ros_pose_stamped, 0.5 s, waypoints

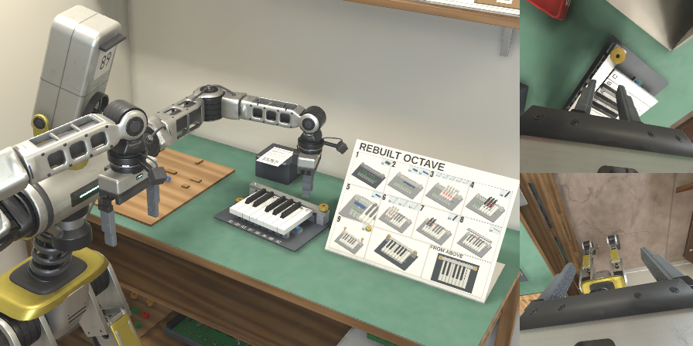R 322 -113 341, 0 0 -100, 0 -100 0, 110. L 339 584 101, 0 -1 -100, 29 -96 1, 35. Base. Camera 1093 -970 1033, -45 77 -46, 86 51 2
right_pose: {position: {x: 0.3221, y: -0.1125, z: 0.3412}, orientation: {x: -1.000, y: 0.000, z: 0.000, w: 0.001}}
right_gripper: {position: 0.1100}
left_pose: {position: {x: 0.3387, y: 0.5838, z: 0.1009}, orientation: {x: 0.989, y: 0.147, z: -0.003, w: 0.003}}
left_gripper: {position: 0.0347}
base: {forward: 0.0000, left: 0.0000, turn_left: 0.000}

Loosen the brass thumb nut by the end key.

right_pose: {position: {x: 0.3223, y: -0.1125, z: 0.3411}, orientation: {x: -1.000, y: 0.000, z: 0.000, w: 0.001}}
left_pose: {position: {x: 0.3862, y: 0.5906, z: 0.1049}, orientation: {x: 0.984, y: -0.175, z: 0.000, w: 0.001}}
base: {forward: 0.0001, left: 0.0000, turn_left: 0.000}
